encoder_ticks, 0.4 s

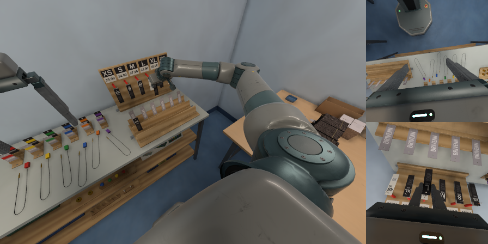R joints 77 51 -78 101 -134 64 -123, 790 -323 178, 71 0 -71, 0 100 0, 27. L joints 117 35 -87 116 -62 96 -97, 473 130 373, 0 0 -100, 0 100 0, 128. Torso joints 705. Base. Camera 118 -47 619, 53 -39 -75, -60 -80 0
2922,2631,1156,3197,522,2781,644,27,3377,2445,1057,3367,1341,3145,946,128,705,0,0,2048

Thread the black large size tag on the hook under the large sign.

2932,2597,1157,3120,541,2759,604,24,3378,2445,1057,3367,1341,3145,946,128,705,0,0,2048
